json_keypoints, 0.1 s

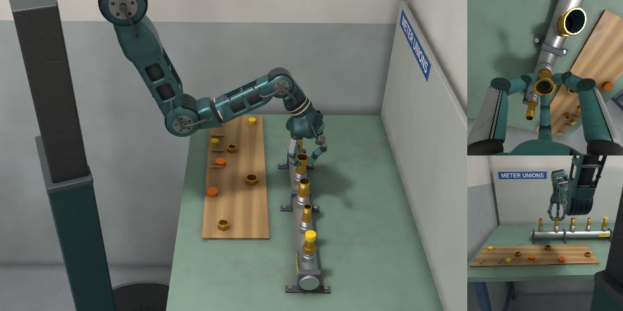R 497 -125 968, 0 0 -100, -85 52 0, 30, tips 0 -23 152, 19 11 152, -22 13 152. Base. Camera -158 -1288 1960, 29 75 -60, 93 -36 0
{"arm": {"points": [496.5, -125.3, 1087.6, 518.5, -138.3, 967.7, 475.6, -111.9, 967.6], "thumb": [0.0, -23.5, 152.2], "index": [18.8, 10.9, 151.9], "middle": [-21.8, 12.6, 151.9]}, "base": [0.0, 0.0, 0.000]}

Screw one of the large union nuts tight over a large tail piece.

{"arm": {"points": [496.4, -125.2, 1082.7, 512.2, -134.4, 962.8, 482.1, -115.9, 962.6], "thumb": [0.0, 2.2, 138.3], "index": [-12.1, -6.8, 130.1], "middle": [10.1, -3.4, 132.9]}, "base": [0.2, 0.0, 0.000]}
